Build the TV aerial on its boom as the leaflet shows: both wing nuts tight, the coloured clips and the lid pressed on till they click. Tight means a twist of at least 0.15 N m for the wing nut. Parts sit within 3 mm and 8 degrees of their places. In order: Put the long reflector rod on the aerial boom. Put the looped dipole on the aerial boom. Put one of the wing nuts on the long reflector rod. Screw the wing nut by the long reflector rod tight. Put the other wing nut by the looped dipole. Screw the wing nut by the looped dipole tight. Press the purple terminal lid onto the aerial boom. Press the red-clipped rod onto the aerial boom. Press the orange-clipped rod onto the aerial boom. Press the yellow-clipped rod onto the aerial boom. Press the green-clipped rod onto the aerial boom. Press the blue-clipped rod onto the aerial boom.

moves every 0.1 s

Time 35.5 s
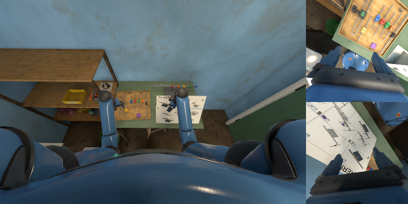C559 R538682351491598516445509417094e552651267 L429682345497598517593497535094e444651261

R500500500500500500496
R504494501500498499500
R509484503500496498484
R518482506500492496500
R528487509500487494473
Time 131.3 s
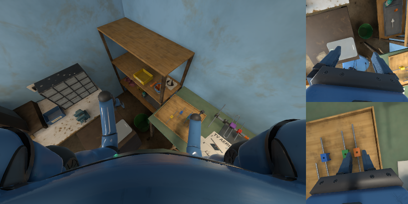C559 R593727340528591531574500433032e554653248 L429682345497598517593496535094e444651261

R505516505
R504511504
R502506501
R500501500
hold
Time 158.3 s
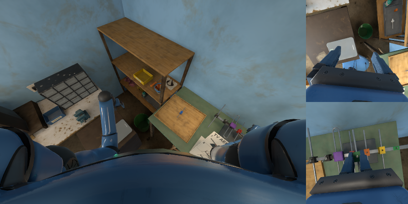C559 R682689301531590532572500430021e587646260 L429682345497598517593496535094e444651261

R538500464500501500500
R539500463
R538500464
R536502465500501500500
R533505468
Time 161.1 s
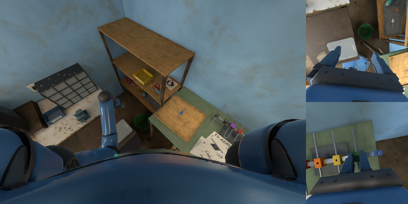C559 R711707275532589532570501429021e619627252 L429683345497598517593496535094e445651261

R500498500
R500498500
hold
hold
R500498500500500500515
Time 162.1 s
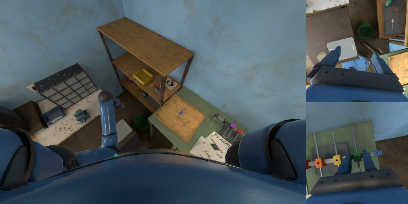C559 R710707275532589532570501429036e617628252 L429682345497598517593496535094e444651261

hold
hold
R498489502
R493478506500500500496
R480477514
R467481523
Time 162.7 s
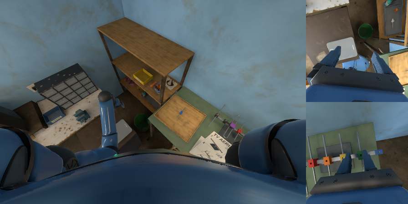C559 R706700278531589532570501429032e609634253 L429682345497598517593497535094e443651261

R460490529
R459497531500499500500
R459500531
R459501530
R459501529
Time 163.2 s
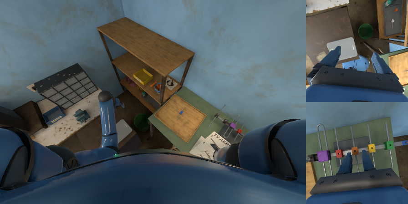C559 R684697294532589532571500429032e587646257 L429682345497598517593497535094e444651261

R459500530501499500500
R459500530
R459501530
R459501530500499500500
R459500530
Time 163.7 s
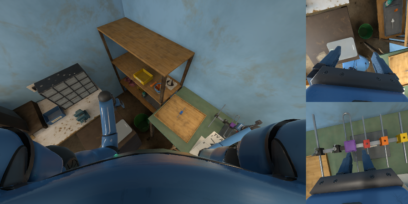C559 R661697311532589532571500430032e570651257 L429682345497598517593497535094e444651261

R460500529
R460500528500499501500
R458501528
R457501528501499500500
R457501527
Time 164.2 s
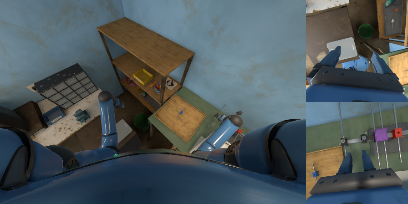C559 R637697327531589533572500431032e560652254 L429682345497598517593497535094e444651261

R457502525500499500500
R457502524
R456502524
R455503523
R455503522500499501500
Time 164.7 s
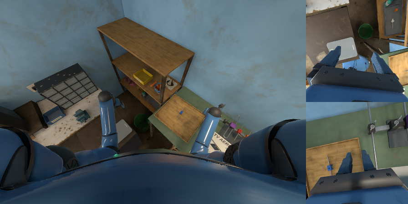C559 R615698339531589533572500431032e555653251 L429682345497598517593497535094e444651261

R455503521
R455503520500499500500
R454503519
R454504519
R453505518501499501500
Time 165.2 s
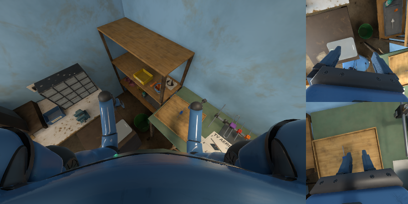C559 R587700351531589533573499432032e555653253 L429682345497598517593497535094e444651261

R454504517
R462503515500499500500
R472502511
R485501506
hold
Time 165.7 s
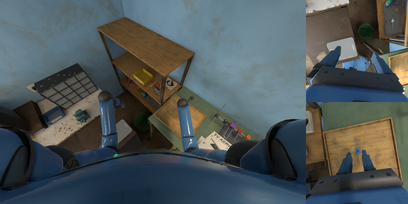C559 R569702358531589533574499433032e554652259 L429682345497598517593497535094e444651261

R500500499
hold
hold
hold
R500502500 L500502500
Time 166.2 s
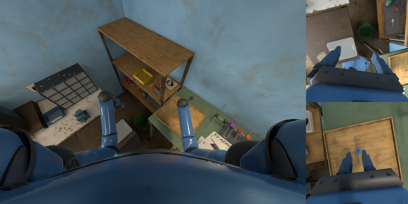C559 R568702358531589534574500433032e554652259 L429682345497598517593496535094e444651261

R500508500e500508500 L500508500e500508500
R500516500e500517500 L500516500e500517500
R500522500e500521500 L500522500e500521500
R500525500e500520500 L500525500e500521498
R500524500e500520500 L500523500e500520499
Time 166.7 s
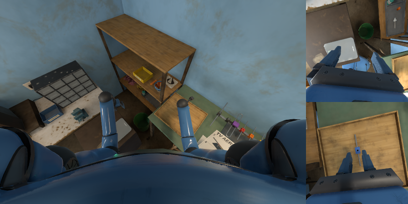C559 R568704358531589533574500433032e554651258 L429684345497598517593497535094e444650260

R500519500e500520500 L500519500e500520500
R500518500e500520500 L500519500e500520500
R500518500e500520500 L500518499e500520500
R500513500e500520500 L500512499e500519502
L500504500
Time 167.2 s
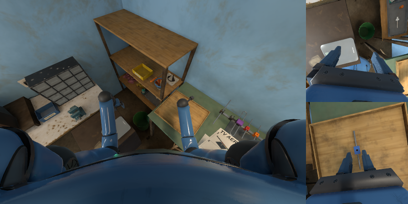C559 R568702358531589533574500433032e554652259 L429682345497598517593497535094e444651260

hold
hold
hold
hold
R503507502
R505514505
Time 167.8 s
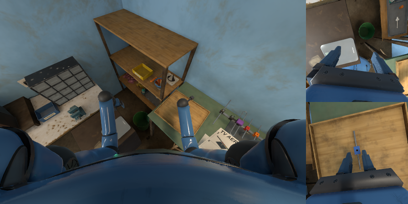C559 R569703359531589533574500433032e554652259 L429682345497598517593496535094e444651261

R506517506
R506518507
R506516506
R505511504
R502505502
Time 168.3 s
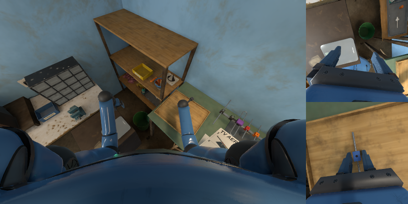C559 R572712362531589533574500433032e554652263 L429682345497598517593497535094e444651261

hold
hold
R500500500500499501468
hold
L500500500
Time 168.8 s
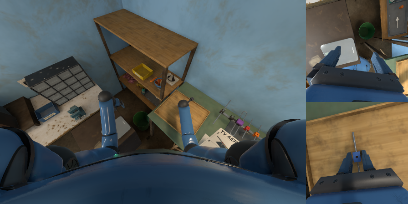C559 R572713362530589534575500433023e554652263 L429682345497598517593497535094e444651261

hold
hold
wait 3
R500487500
R502473499
R514468493
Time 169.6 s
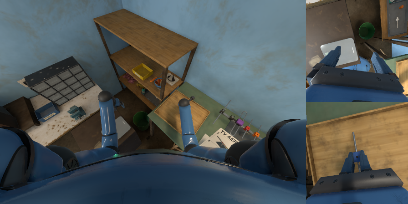C559 R572707362530589534575500433021e554652262 L429682345497598517593497535094e444651261

R527468487500501499500
R536471483
R541474482
R542476481500501500500
R542476481
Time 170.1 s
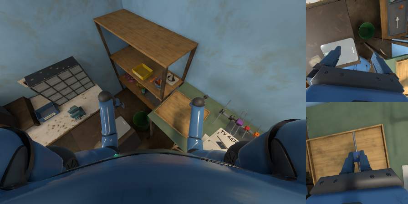C559 R592691353530589534574501433021e556652257 L429682345497598517593496535094e444651261

R542476481
R541476480
R542478480
R543480479
R543482477
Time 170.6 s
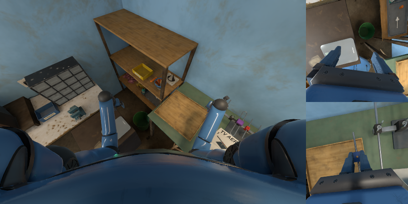C559 R616678342530589534574501433021e559652257 L429682345497598517593496535094e444651261

R543483475499501500500
R542486474
R542488473500501499500
R542490472
R542492471500501500500
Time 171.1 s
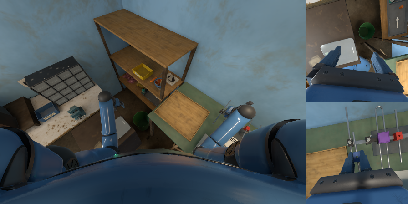C559 R639671327531589534573501432021e566651260 L429682345497598517593496535094e444651261

R542494470
R541496470499501500500
R541498469
R541499468500501499500
R540500467
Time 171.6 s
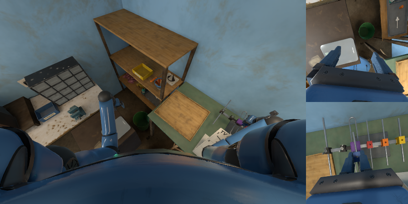C559 R663669310531589533572501431021e578649260 L429682345497598517593496535094e444651261

R540500468
R540500468500501500500
R540500468
R541500467
R540499468499501499500
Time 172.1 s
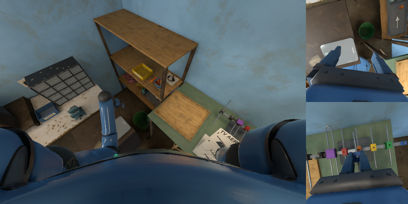C559 R683670294531589533572501430021e594643257 L429682345497598517593496535094e444651261

R540499468
R540500468
R540500467500501500500
R539500468
R538502469
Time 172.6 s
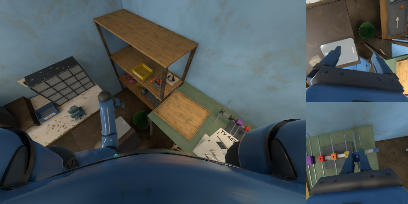C559 R708670274531589532571501430021e611632252 L429682345497598517593496535094e444651261

R535506472
R527511478
R519515485
R510515493
R503512498
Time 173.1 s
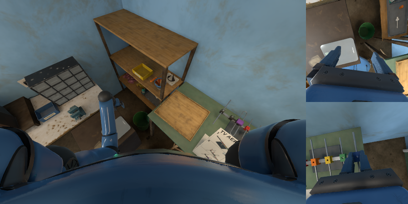C559 R721676264531589532571501429021e623621247 L429682345497598517593496535094e443651261

R500507500
R500502501500501500500
hold
hold
hold
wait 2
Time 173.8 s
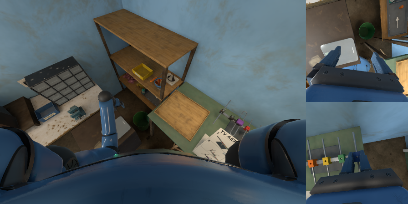C559 R722678264532589532570501429021e623621247 L429682345497598517593497535094e444651261

R499507500
R499515499
R500517499
R500515500
R500513500
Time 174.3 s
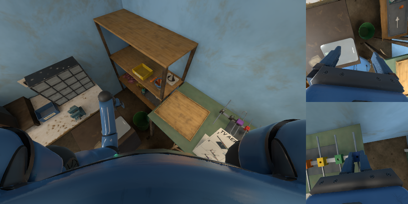C559 R721685264532589532570501429021e624620247 L429682345497598517593497535094e444651261

R500511500
R500510500
R499513499
hold
R499512500
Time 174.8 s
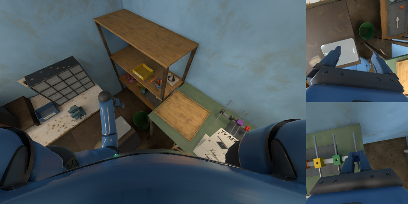C559 R723687264533589533570500429021e627618247 L429683345498598517593496535094e445652261

R500505500
R500499500
R499498500
hold
hold
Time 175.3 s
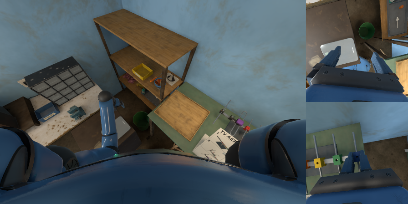C559 R721687264532589532570501429021e624620247 L428682345497598517593497535094e443651261

R500498500500500501515
hold
R500498499500500500500
hold
hold
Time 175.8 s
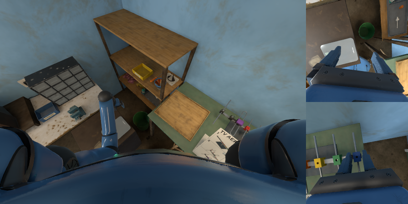C559 R722687264531589532570501429036e625619247 L429682345497598517593497535094e443651261

hold
hold
hold
R499489500
R498477500500500500534
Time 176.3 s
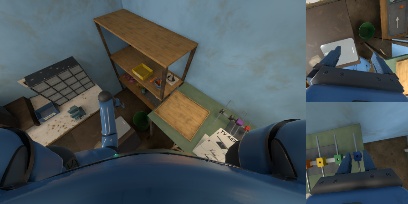C559 R721684263531589532570501429036e624620247 L428682345497598517593497535094e443651261

R493468500
R487461500
R480461499
R476464498
R479472499
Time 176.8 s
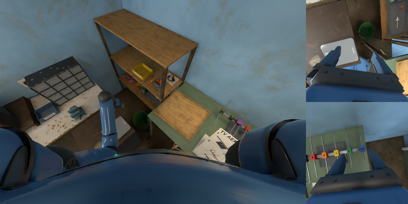C559 R712663263532589532570500429070e616628247 L429682345497598517593497535094e444651261

R485479499
R492489499
hold
hold
hold
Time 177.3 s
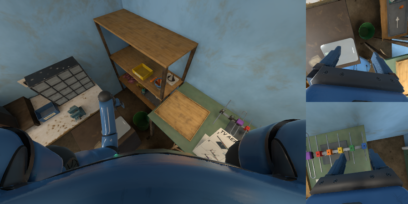C559 R709660263531589532570501429070e614630247 L429682345497598517593497535094e444651261

hold
hold
hold
hold
hold
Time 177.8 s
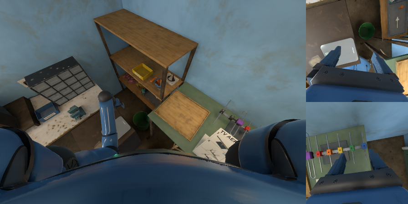C559 R709660263531589532570501429070e614630247 L429682345497598517593497535094e444651261

hold
hold
hold
hold
hold
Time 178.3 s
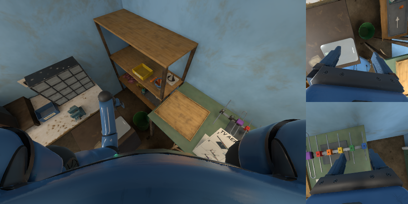C559 R709660263531589532570501429070e614630247 L429682345497598517593497535094e444651261

done
